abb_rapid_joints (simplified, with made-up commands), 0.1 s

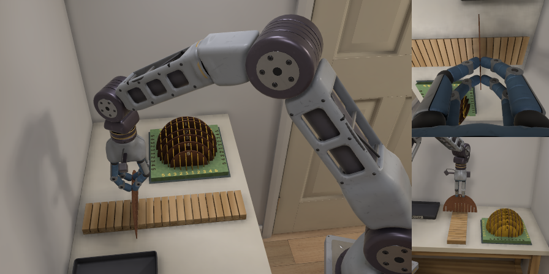R joints 9 34 88 0 58 -29, 903 -93 137, -1 0 -100, 94 34 -1, 0, tips 18 -6 146, 18 7 146, -18 6 146, -18 -6 146. Torso joints 352. Base. Camera 566 536 854, 17 -75 -64, -97 -23 0
MoveAbsJ [8.8,34.1,88.4,-0.1,57.9,-28.5], v10, fine, tool0;
g_MoveTo 0.0;
Set_thumb [18.3,-6.3,145.8];
Set_index [18.4,6.6,145.7];
Set_middle [-18.4,6.4,145.7];
Set_ring [-18.4,-6.4,145.7];
Set_torso [351.5];
Set_base [0.0,0.0,0.0];

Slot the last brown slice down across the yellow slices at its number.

MoveAbsJ [8.9,34.0,88.0,-0.1,58.3,-27.9], v20, fine, tool0;
g_MoveTo 0.3;
Set_thumb [18.3,3.3,140.8];
Set_index [18.4,-7.4,138.7];
Set_middle [-18.4,-8.5,138.6];
Set_ring [-18.4,8.2,137.9];
Set_base [0.1,0.0,0.0];
